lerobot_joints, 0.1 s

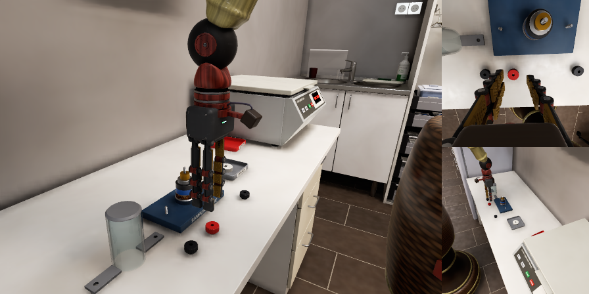R joints 39 20 42 92 0 25 15, 435 -321 837, 0 0 -100, -80 -60 0, 43. Torso joints 263. Base. Camera 620 134 1112, -39 -86 -34, -91 40 2
{"j1.pos": 38.5, "j2.pos": 20.4, "j3.pos": 42.0, "j4.pos": 91.9, "j5.pos": 0.0, "j6.pos": 25.3, "j7.pos": 14.9, "grip.pos": 33, "t1.pos": 263.0, "forward.pos": 0.0, "left.pos": 0.0, "turn_left.pos": 0.0}

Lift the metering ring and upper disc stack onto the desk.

{"j1.pos": 41.0, "j2.pos": 20.3, "j3.pos": 38.5, "j4.pos": 89.2, "j5.pos": 0.0, "j6.pos": 31.8, "j7.pos": 12.5, "grip.pos": 42, "t1.pos": 263.0, "forward.pos": 0.0, "left.pos": 0.0, "turn_left.pos": 0.0}
